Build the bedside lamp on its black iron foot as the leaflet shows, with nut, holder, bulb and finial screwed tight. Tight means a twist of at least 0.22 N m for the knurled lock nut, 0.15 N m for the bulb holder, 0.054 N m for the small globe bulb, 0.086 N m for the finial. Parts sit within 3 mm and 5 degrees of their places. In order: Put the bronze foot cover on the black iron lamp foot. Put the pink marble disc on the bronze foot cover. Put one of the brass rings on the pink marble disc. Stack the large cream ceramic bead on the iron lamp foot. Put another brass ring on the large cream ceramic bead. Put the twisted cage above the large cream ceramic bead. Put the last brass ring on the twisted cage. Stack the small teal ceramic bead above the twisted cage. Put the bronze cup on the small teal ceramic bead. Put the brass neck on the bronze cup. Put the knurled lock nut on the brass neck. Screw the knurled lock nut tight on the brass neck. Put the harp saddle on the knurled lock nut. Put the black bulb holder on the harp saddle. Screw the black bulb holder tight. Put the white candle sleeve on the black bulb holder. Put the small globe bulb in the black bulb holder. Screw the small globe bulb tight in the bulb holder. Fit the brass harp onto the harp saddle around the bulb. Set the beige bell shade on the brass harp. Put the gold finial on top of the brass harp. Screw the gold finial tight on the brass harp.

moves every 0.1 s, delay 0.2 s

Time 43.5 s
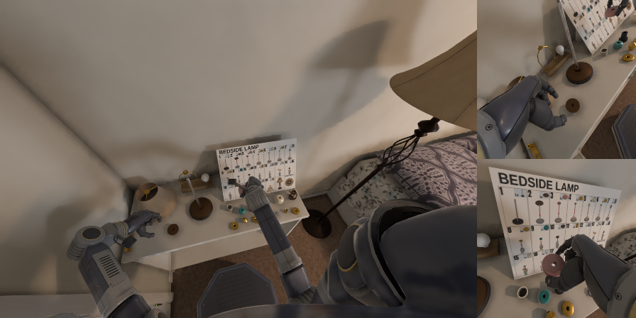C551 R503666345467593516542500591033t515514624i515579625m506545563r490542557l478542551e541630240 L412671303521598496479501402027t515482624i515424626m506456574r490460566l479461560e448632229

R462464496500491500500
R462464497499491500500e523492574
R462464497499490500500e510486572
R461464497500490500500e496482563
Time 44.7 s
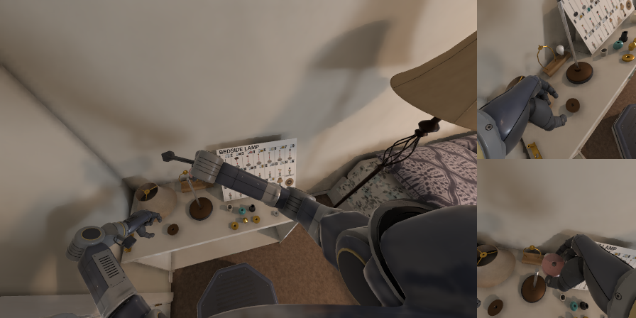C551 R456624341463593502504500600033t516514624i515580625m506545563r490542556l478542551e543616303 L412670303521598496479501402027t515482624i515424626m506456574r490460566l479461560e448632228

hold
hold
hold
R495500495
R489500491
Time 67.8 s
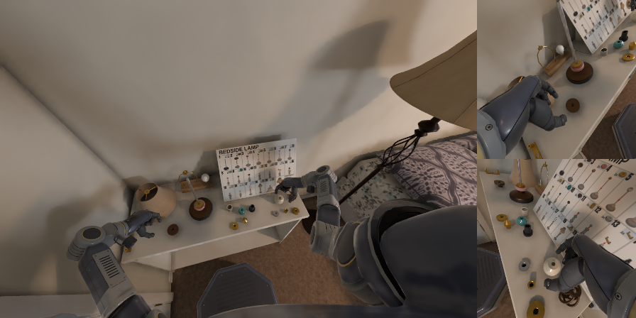C551 R556688347478593470420500560042t515507625i515586625m506544575r490540566l478539560e564626280 L411670303520598496479500402027t515482624i515424626m506456574r490460566l479461560e447632228

hold
hold
R499499499
hold
R499499499
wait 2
R497506501
R494512503
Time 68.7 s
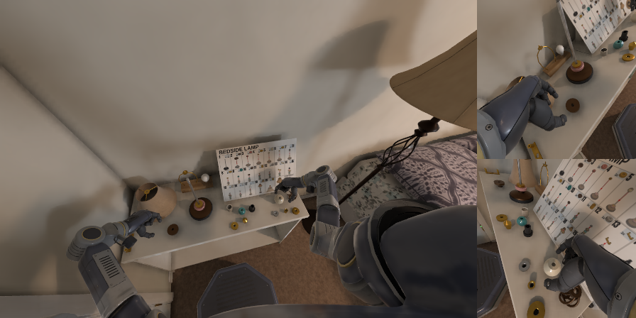C551 R556688347478593470420500560042t515507625i515586625m506544575r490540566l478539560e563626280 L411670303520598496479500402027t515482624i515424626m506456574r490460566l479461560e447632228

R494515503
R497516503
R499516501
R500514499
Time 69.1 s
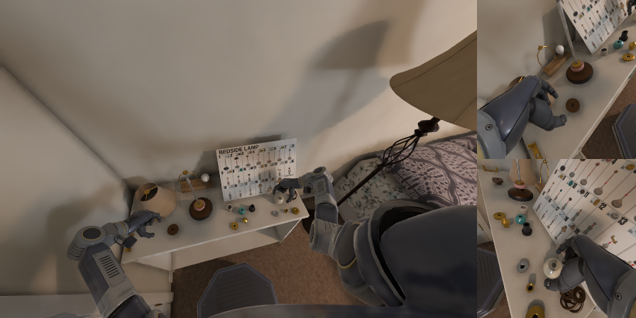C551 R554693348478593470420500560042t515507625i515586625m506544575r490540566l478539560e563626282 L411670303520598496479500402027t515482624i515424626m506456574r490460566l479461560e447632228

R500509499
R500503500
hold
hold
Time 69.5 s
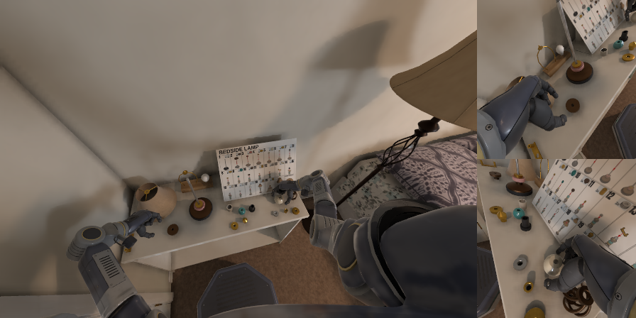C551 R554699348478593470420500560042t515507625i515586625m506544575r490540566l478539560e564624284 L411670303520598496479500402027t515482624i515424626m506456574r490460566l479461560e447632228

hold
Rt500505500i500495500
R500500499
hold
Rt500504500i500495500
Ri500495500
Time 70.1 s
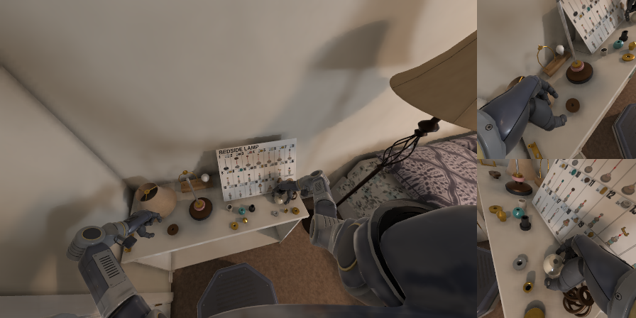C551 R554700349478593470420500560037t515511625i515582626m506544575r490540566l478539560e564624285 L411670303520598496479500402027t515482624i515424626m506456574r490460566l479461560e447632228

Rt500503500i500495500
Rt500503500i500498500
Rt500504500i500501500
Rt500501500i500498500
Rt500505499i500493499m500500498r500500499l501500499
Rt501508499i501488498m500500497r500500497l501500497
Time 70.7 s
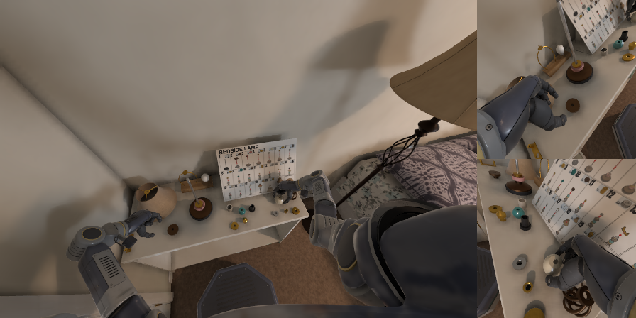C551 R554700349478593470420500560030t515515625i515578626m506544575r490540566l478539560e564624285 L411670303520598496479500402027t515482624i515424626m506456574r490460566l479461560e447632228

Rt501511499i502487498m500500497
R500496499t501512498m500500497r500500497
R500490499i501488498m500500497r500500497l501501497
R499481499m500500497
R497472499m500500497r500500497
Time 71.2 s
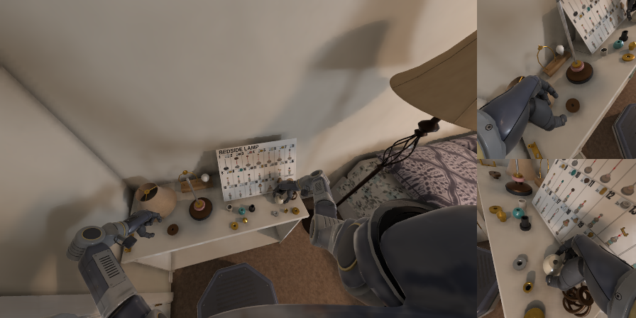C551 R554699349478593470420500560028t515516624i516575625m506544571r490540563l479539557e564624284 L411670303520598496479500402027t515482624i515424626m506456574r490460566l479461560e447632228

R487467498500502500500m500500497r500500497l500500498
R473466497499504501500
R462468496499505501500m500500497r500501497l500500498
R458469496500506500500
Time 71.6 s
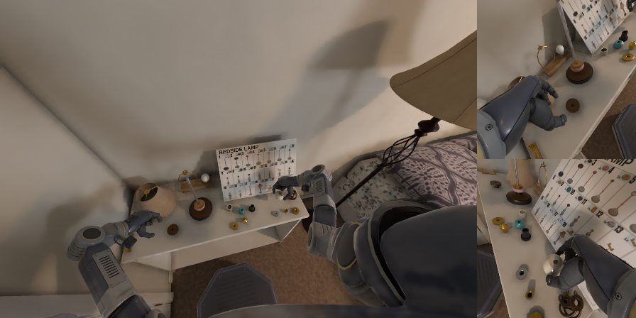C551 R549687348477593471422500562028t515516624i515575625m506544567r490540559l479540554e561627279 L411670303520598496479500402027t515482624i515424626m506456574r490460566l479461560e447632228

R457470496500507500500
R457470496500507501500m500501498r500501499l500501499
R457470496500506501500
R457471496500506500500
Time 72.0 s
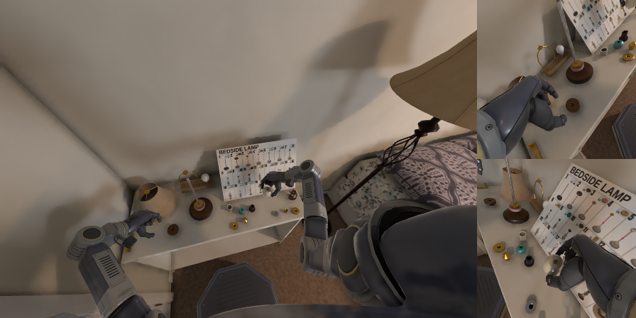C551 R531673347474593473428500569028t515516624i515575625m506544565r490541557l479540552e554630270 L412670303520598496479500402027t515482624i515424626m506456574r490460566l479461560e447632228

R457471496500507500500r499501499l500501499
R457470496500507501500
R458470496500506501500
R458471496500506500500
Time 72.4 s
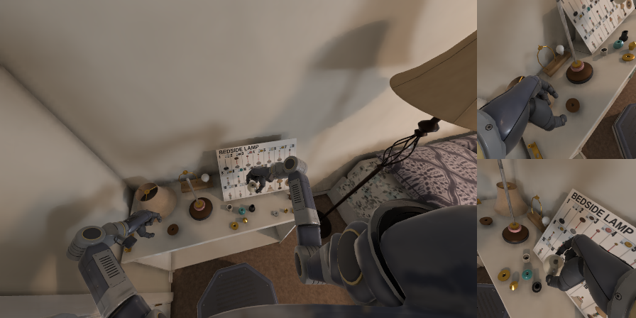C551 R512660346472593476435500576029t515516624i515575625m506545563r490542556l478542551e551631266 L412670303520598496479500402027t515482624i515424626m506456574r490460566l479461560e447632228

R457470496500507500500
R457470496500507501500
R458471496500506501500e500496520
R458470496500506500500
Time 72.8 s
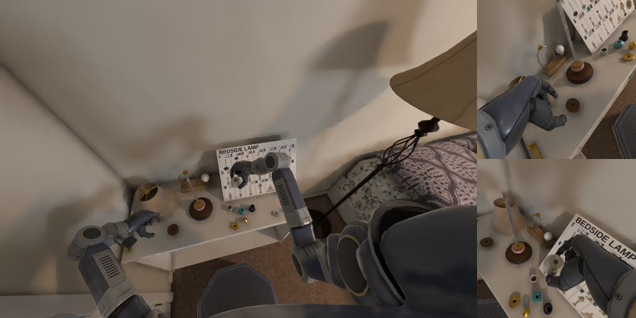C551 R493647345470593479443500582029t515516624i515575625m506545563r489542556l478542551e550631268 L412670303520598496479500402027t515482624i515424626m506456574r490460566l479461560e448632228

R458470496500507500500
R457470495500507501500
R458471496500507501500
R459471496500507500500
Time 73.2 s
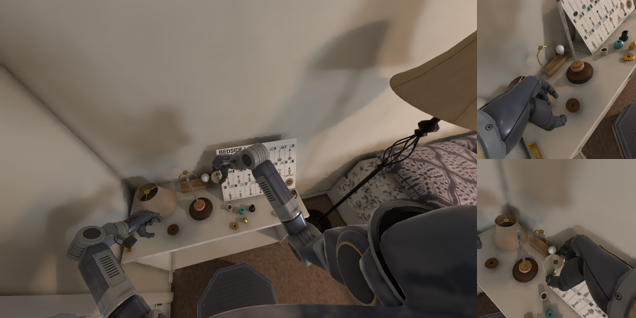C551 R474635343468593482451500587029t515516624i515575625m506545563r489542556l478542551e548629278 L412670303520598496479500402027t515482624i515424626m506456574r490460566l479461560e448632228

R464474496500506500500
R472480497500504501500
R483487498500503501500
R494493499
